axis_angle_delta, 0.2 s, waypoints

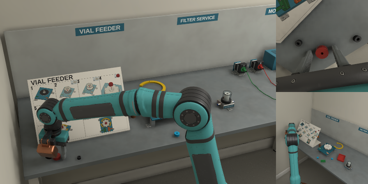R 707 271 19, 0 0 -100, -87 -50 0, 54. Camera -206 934 1012, 51 -68 -53, -79 -61 2

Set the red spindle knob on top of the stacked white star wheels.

position: 0.0 0.0 -0.2; rotation: -0.35 0.88 -0.31 0.1; gripper: 2.3
